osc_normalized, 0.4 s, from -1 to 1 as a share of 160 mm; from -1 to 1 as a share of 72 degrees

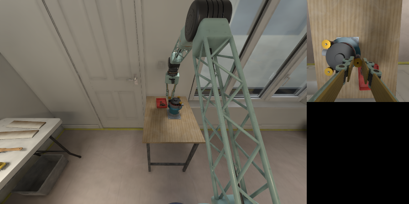R 927 44 234, 0 0 -100, 16 99 0, 27. Base. Camera 66 210 830, 79 0 -61, 0 -100 0

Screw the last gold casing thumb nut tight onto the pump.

[-0.003, -0.002, -0.060, 0.000, 0.000, 0.000, 0.79, 0.000, 0.000, 0.000]
